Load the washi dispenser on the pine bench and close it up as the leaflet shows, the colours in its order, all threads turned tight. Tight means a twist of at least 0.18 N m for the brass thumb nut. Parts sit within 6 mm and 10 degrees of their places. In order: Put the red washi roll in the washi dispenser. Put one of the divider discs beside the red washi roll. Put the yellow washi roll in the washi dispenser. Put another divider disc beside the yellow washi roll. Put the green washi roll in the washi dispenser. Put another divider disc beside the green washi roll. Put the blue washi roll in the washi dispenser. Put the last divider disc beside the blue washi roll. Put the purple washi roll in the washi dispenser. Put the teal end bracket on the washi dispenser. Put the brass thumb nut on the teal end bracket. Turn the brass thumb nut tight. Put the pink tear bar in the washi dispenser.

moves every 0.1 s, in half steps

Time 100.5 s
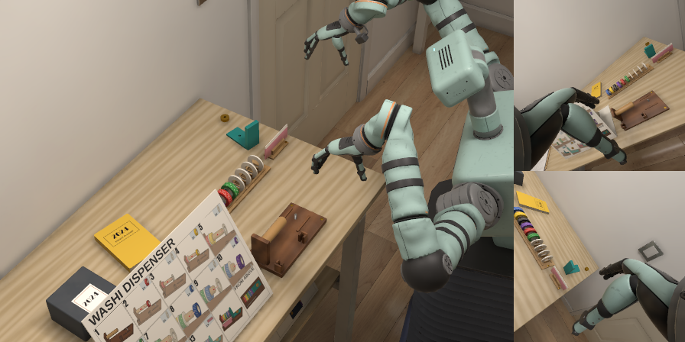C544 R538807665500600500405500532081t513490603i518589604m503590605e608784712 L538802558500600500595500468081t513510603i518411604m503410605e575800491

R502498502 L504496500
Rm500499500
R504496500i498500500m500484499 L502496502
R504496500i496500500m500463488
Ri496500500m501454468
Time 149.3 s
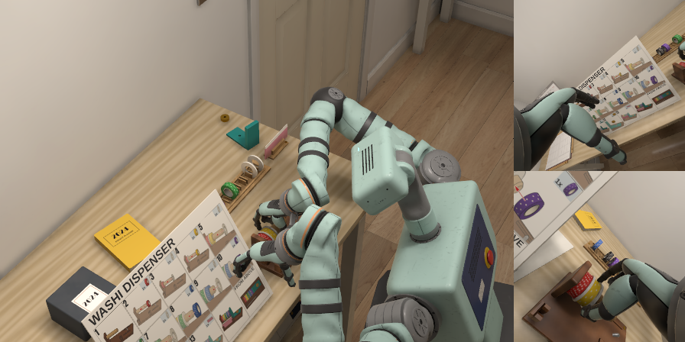C544 R501860569500600500416500555032t512509605i513570606m505537554e538814628 L498802489500600500595500467081t513510603i518411604m503410605e528807426

R497456512t500496500i500504500
R488452527i500503500m500500504
R477470548m500500505
R466490566m500500505e511542545
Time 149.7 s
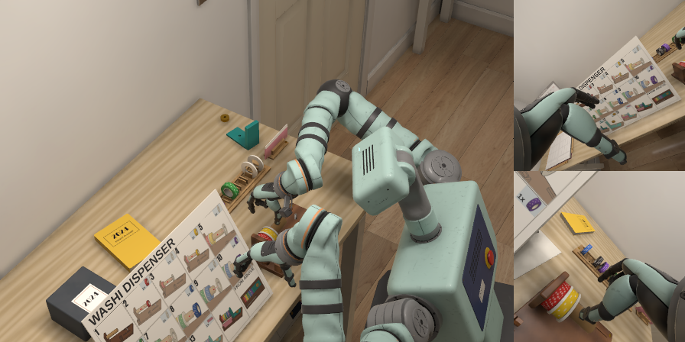C544 R496853577500600500416500555037t512506605i513573606m505536558e542812633 L498802489500600500595500467081t513510603i518411604m503410605e528807426

R457502577m500500505
R455510581
R457512581
R457510581
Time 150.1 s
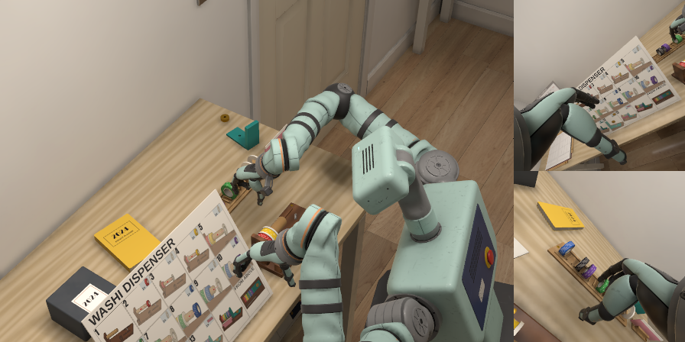C544 R486856595500600500416501555037t512505605i513573606m505536562e545823643 L498802489500600500595500467081t513510603i518411604m503410605e528807426

R455510581
R457514581e510554523
R463520571e507554520
R470530556
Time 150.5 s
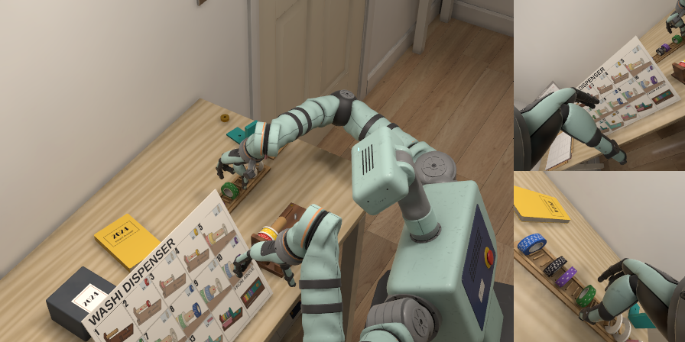C544 R477860611501600500416501555037t512505605i513573606m505536562e548834649 L498802489500600500595500467081t513510603i518411604m503410605e528807426

R484540531
R497546510
R502542500
R502532498
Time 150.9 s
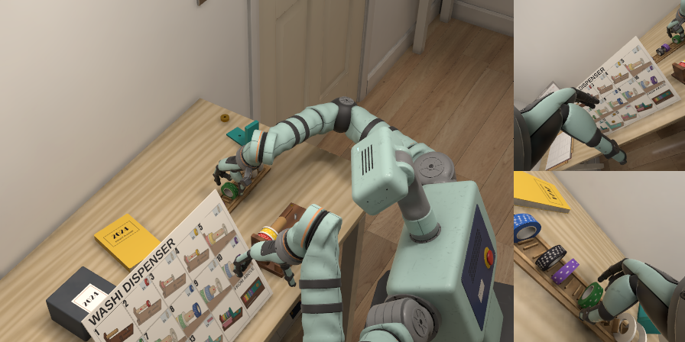C544 R475870614500600500416500555037t512505605i513573606m505536562e550841651 L498802489500600500595500467081t513510603i518411604m503410605e528807426

R502518500
hold
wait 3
Rt500502500i500499500
Rt500508500i500493500
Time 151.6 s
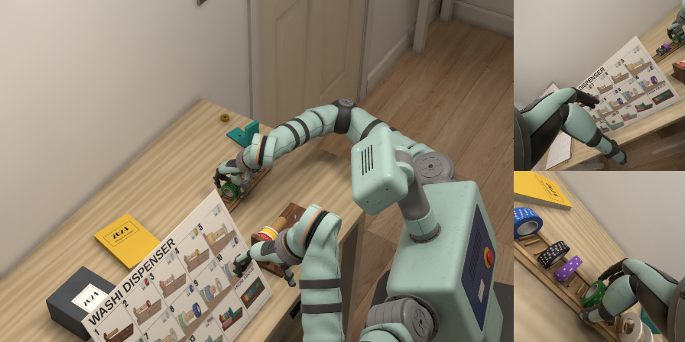C544 R475872614500600500416500555037t512505605i513573606m505536562e550842651 L498802489500600500595500467081t513510603i518411604m503410605e528807426

Rt500511500i500489500
Rt500506500i500493500
Rt500503500
Rt501507499i501494499m500500498
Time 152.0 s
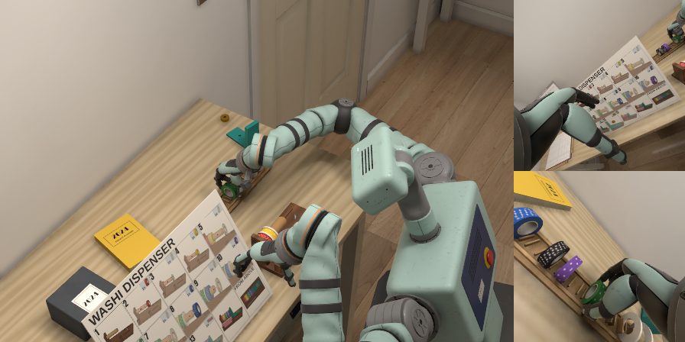C544 R475872614500600500416500555027t512512605i513567606m505536562e550842651 L498802489500600500595500467081t513510603i518411604m503410605e528807426

R502494500t501510498i501491498m500500497
R502480500
R504464500t501512498i501488498m500500497
R510444495
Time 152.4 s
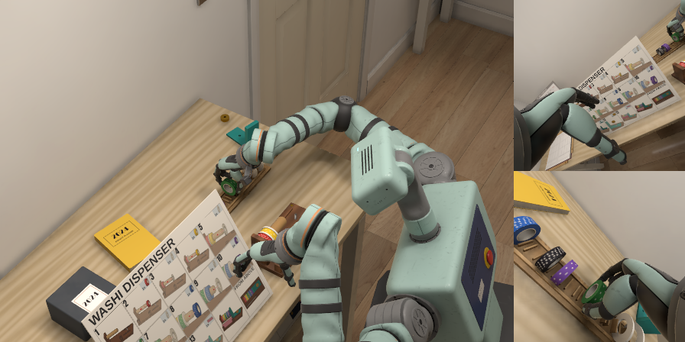C544 R475867614500600500416500555026t513513604i513566605m505536558e550840651 L498802489500600500595500467081t513510603i518411604m503410605e528807426

R519432489m500500497
R540444475
R560466462
R575486451m500500498
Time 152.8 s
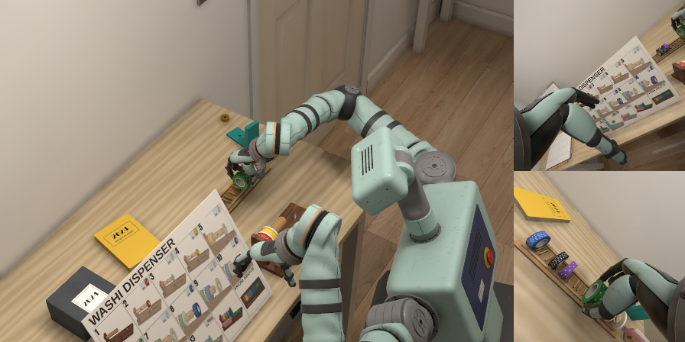C544 R485857607499600500416499555026t513513604i513566605m505536556e551831651 L498802489500600500595500467081t513510603i518411604m503410605e528807426

R583496446498500498500
R586500442
R584504442m500501498e499464486
R576512439e489472481
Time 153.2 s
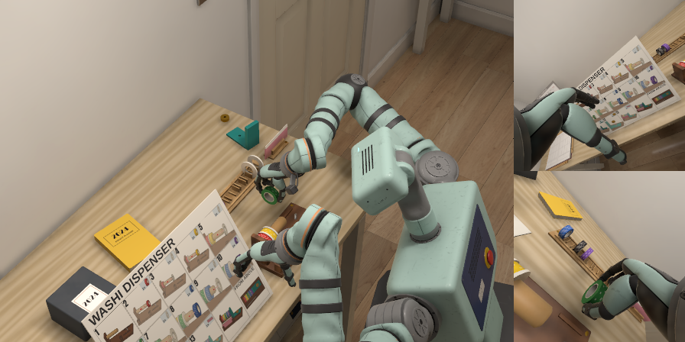C544 R503858594499600500416499555026t513513604i513566605m505537553e554821651 L498802489500600500595500467081t513510603i518411604m503410605e528807426

R564520440e478478471
R543520453
R524518468
R511510483
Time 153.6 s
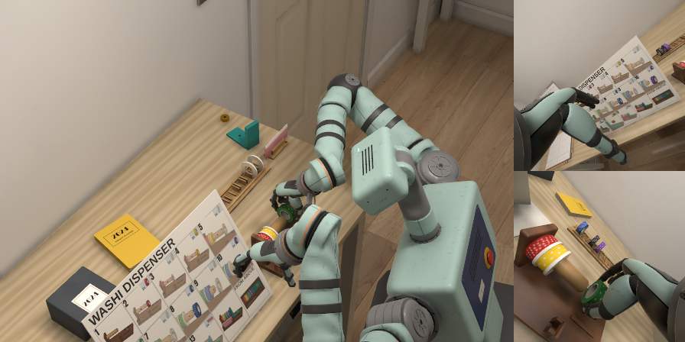C544 R511863585500600500416500555026t513513604i513566605m505537553e549817645 L498802489500600500595500467081t513510603i518411604m503410605e528807426

hold
hold
hold
R497498492
R491500485
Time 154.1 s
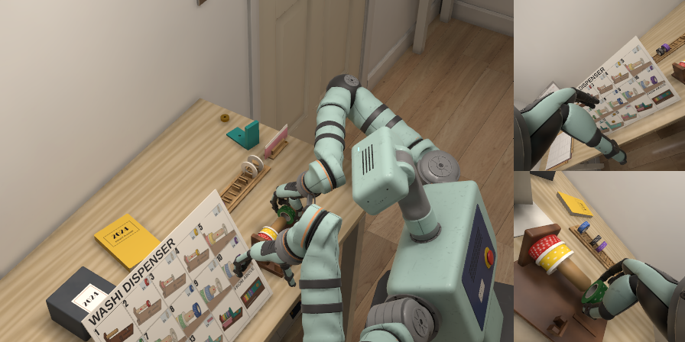C544 R511863584500600499416501555026t513513604i513566605m505537553e548817644 L498802489500600500595500467081t513510603i518411604m503410605e528807426

R489500481
R486496477
R482496465
R475498456
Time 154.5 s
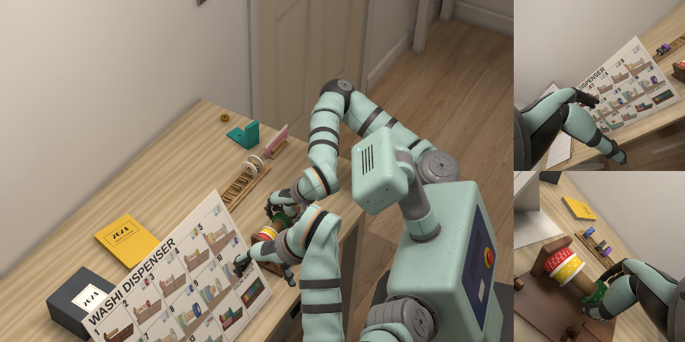C544 R507863578500600500416501555026t513513604i513566605m505537553e543816638 L498802489500600500595500467081t513510603i518411604m503410605e528807426

R475496460e469510460
R482496469e476514470
R493498484
R500498496
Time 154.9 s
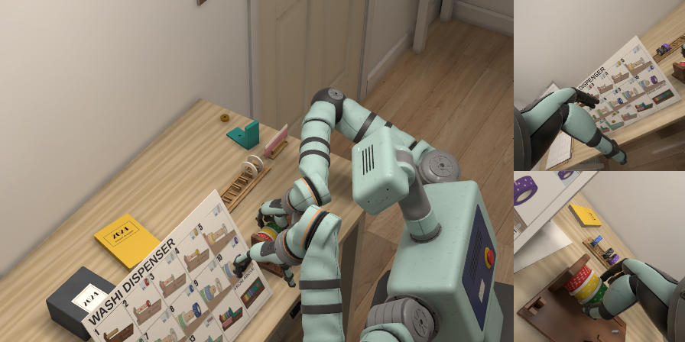C544 R502863571501600500417501555026t513513604i513566605m505537553e539817631 L498802489500600500595500467081t513510603i518411604m503410605e528807426

hold
hold
hold
Rt500508499i500492499
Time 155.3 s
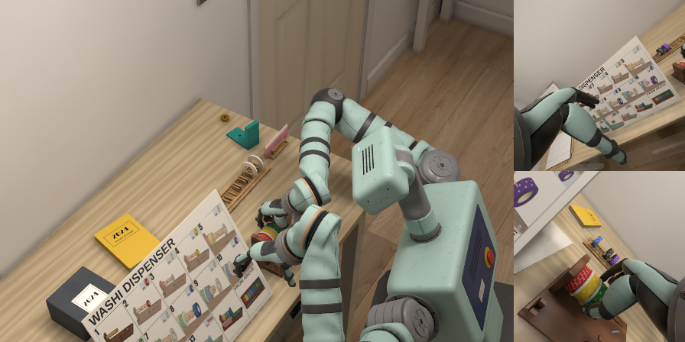C544 R502863571500600499416500555026t513513604i513566605m505537553e538817631 L498802489500600500595500467081t513510603i518411604m503410605e528807426

R502494502t500502500i500498500
Rt500499500i500501500
R504492502t500499500i500501500
R504480502t500498500i500502500e506484498
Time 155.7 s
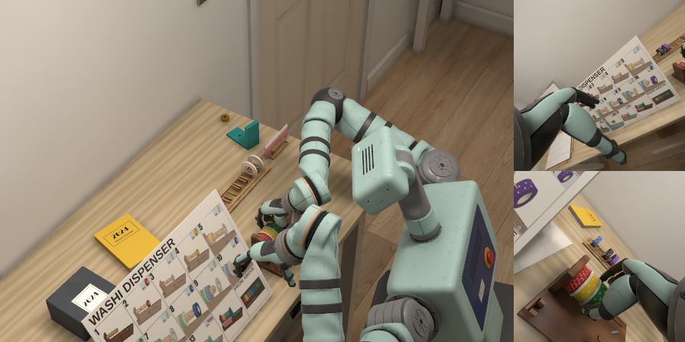C544 R502863571500600499416501555029t512511604i513567605m505537553e539816631 L498802489500600500595500467081t513510603i518411604m503410605e528807426

R502466504t500498500i500502500e512470497
R499454514t500494500i500506500m500500502e518472507
R496452528500500500500t500494500i500506500m500500505e521484521
R489468553m500498506e523510541
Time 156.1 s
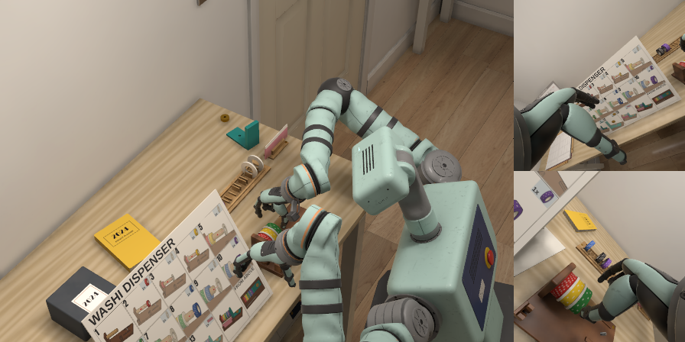C544 R501854574500600499416500555036t512507604i512573605m505537555e543810633 L498802489500600500595500467081t513510603i518411604m503410605e528807426

R485488575m500499506
R482500587m500500505
R480506592
R480508594
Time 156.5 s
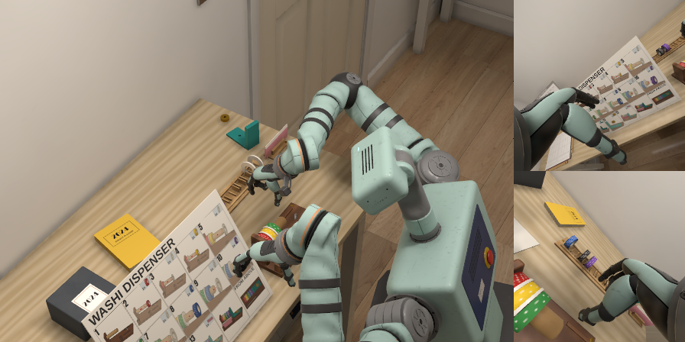C544 R497854593500600499416501555039t512504604i512574605m505536562e551817646 L498802489500600500595500467081t513510603i518411604m503410605e528807426

R480506594e535552550
R480506594e533552542
R480510594e532550536
R480510594502500502500e532548532
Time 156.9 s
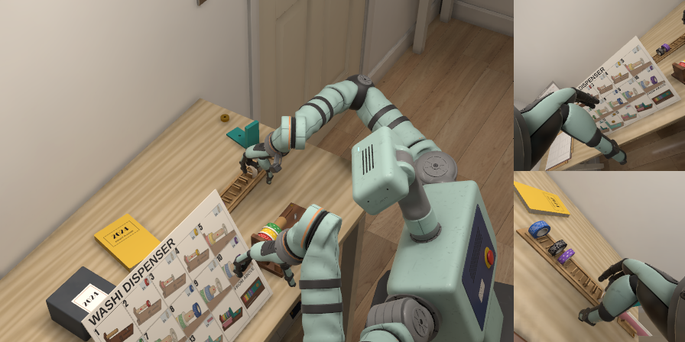C544 R492856614501600499416501555039t512504604i513574605m505537562e560828657 L498802489500600500595500467081t513510603i518411604m503410605e528807426

R482510589
R483518577
R486526563
R493538539
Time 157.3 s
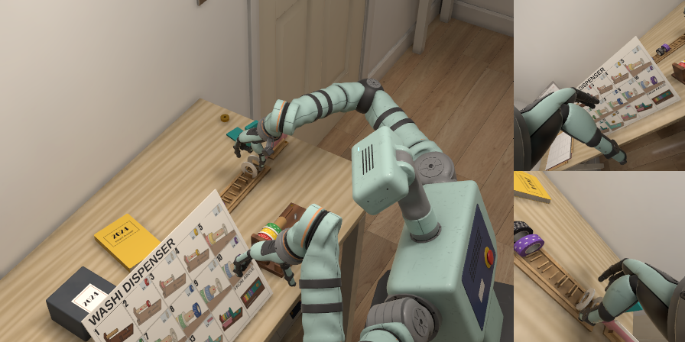C544 R488861631500600500416500555039t512504604i513574605m505537562e567835662 L498802489500600500595500467081t513510603i518411604m503410605e528807426

R499548514
R502544502
R502532500
R502514500
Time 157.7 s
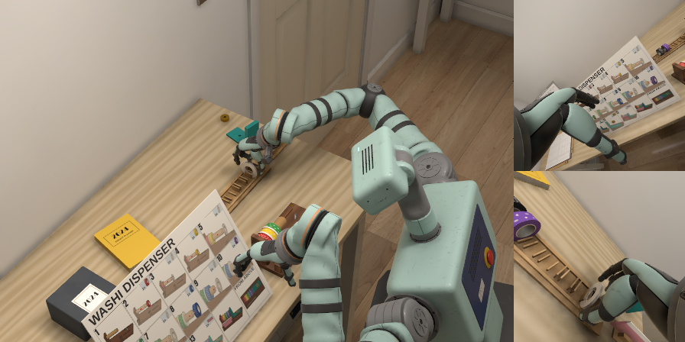C544 R488871633500600500416500555039t512504604i513574605m505537562e568840663 L498802489500600500595500467081t513510603i518411604m503410605e528807426

R502502498
hold
hold
Rt500504500i500496500
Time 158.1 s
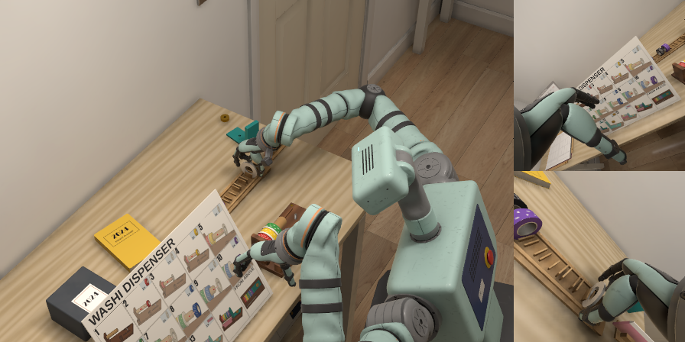C544 R487871633500600500416500555039t512504604i513574605m505537562e568840663 L498802489500600500595500467081t513510603i518411604m503410605e528807426

Rt500509500i500491500
Rt500504500i500494500
Rt500505500i500495500
Rt501509500i501491500m500500498
Rt501514499i501487499m500500497
R502494500
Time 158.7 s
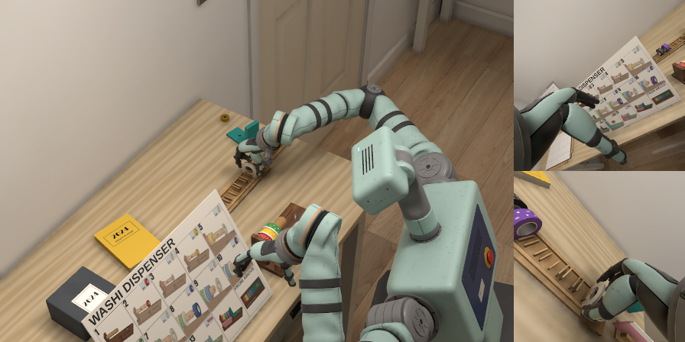C544 R487871633500600500416500555029t513510605i513567605m505537560e568840663 L498802489500600500595500467081t513510603i518411604m503410605e528807426

R502482500t501515498i501486498m500500497
R504466500
R506446494m500500497
R509434483
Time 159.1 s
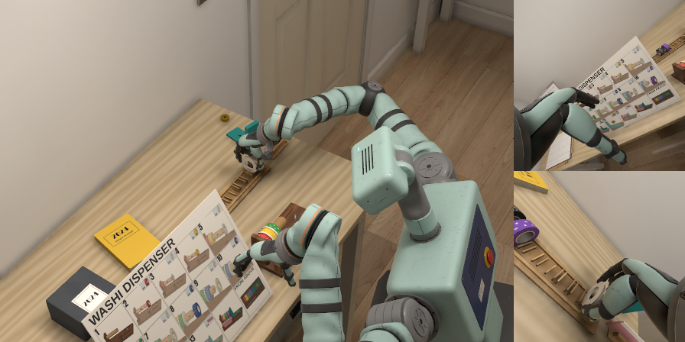C544 R488864633500600500416500555029t513511605i512567605m505537557e568837663 L498802489500600500595500467081t513510603i518411604m503410605e528807426

R520444463
R528464442m500500498
R535484428
R541496417500500498500
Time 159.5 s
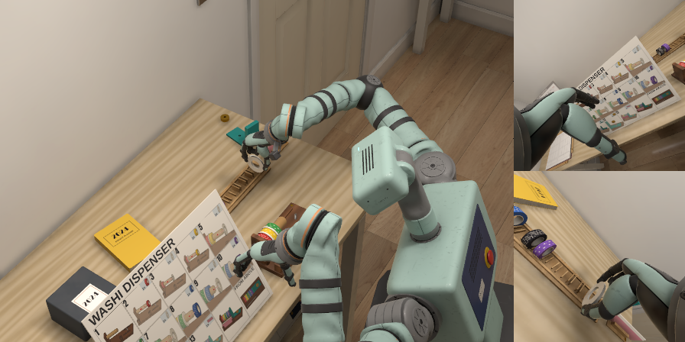C544 R493857621499600500416499555029t513511605i512567605m505537555e565830660 L498802489500600500595500467081t513510603i518411604m503410605e528807426

R544500413i502485498m500501498
R544500411
R544502411
R542506413
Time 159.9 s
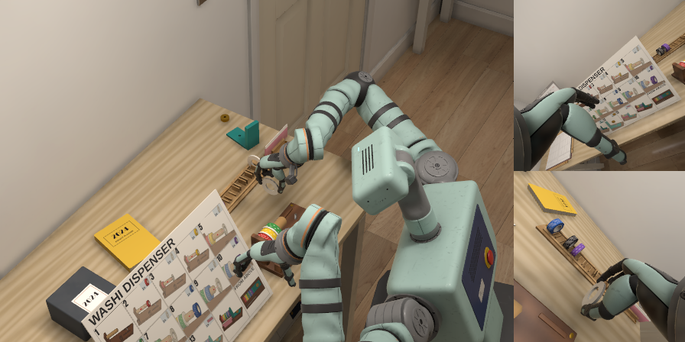C544 R502858601500600501416499555029t513511605i513567605m505538553e558822654 L498802489500600500595500467081t513510603i518411604m503410605e528807426

R539512419
R535518428e457486457
R526518446
R518516469
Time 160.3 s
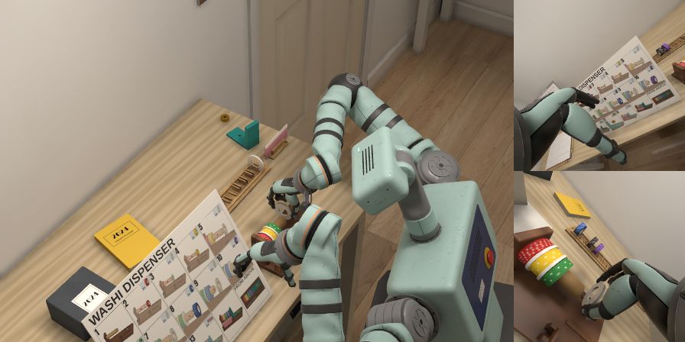C544 R509862585500600501416500555029t513511605i513567605m505538553e549816644 L498802489500600500595500467081t513510603i518411604m503410605e528807426

R511508487
hold
R502496500
hold
